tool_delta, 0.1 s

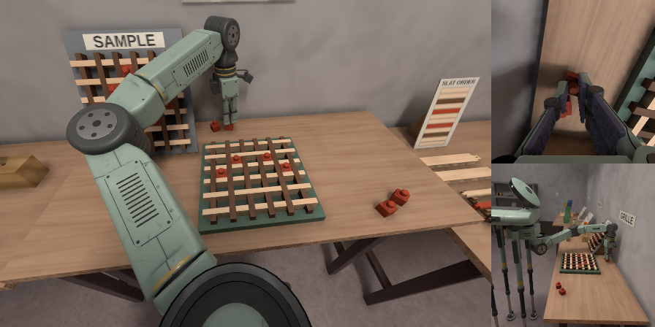R -58 364 560, 0 100 0, 37 0 -93, 14. Base. Head -7 47. Camera 415, 0 73 68, 100 0 0

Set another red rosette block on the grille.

R500508463500500500492 B500500500 E499500
